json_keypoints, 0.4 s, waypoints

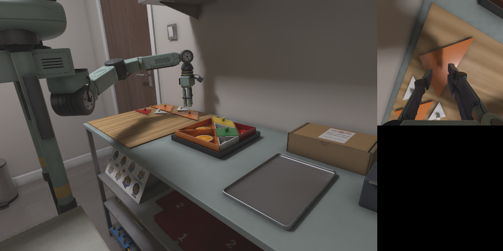R 816 53 85, 0 -1 -100, -90 -44 1, 34. Base. Camera 29 -857 369, 61 72 -33, 75 -66 -6
{"arm": {"points": [816.1, 54.2, 205.3, 840.3, 64.9, 85.2, 791.4, 41.0, 85.5]}, "base": [0.0, 0.0, 0.000]}

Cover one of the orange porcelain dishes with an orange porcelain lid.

{"arm": {"points": [816.3, 55.5, 156.0, 840.7, 66.9, 35.9, 791.8, 42.9, 36.0]}, "base": [0.0, 0.0, 0.001]}
